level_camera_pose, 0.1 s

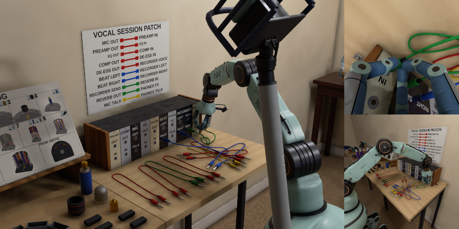R 141 727 1859, -17 97 17, -50 6 -87, 5, tips 0 -14 145, 6 6 144, -7 6 145. Base. Camera 782, 0 33 94, 100 0 0
R535682715483597517450506413005t500500500i500500500m500500500 B500500500

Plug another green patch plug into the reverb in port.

R535682715481597518451506413006t500497501i502501500m499501500
